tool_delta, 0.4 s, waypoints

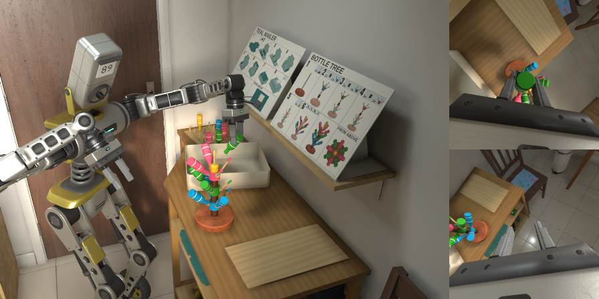R -297 673 1042, 54 79 -27, -45 0 -89, 43. L 54 684 1347, 6 96 -28, -56 -19 -80, 32. Base. Camera 1047, 1 47 88, 100 -1 0

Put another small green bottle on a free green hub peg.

R500500500500500500500 L537506606504490497495 B500500500
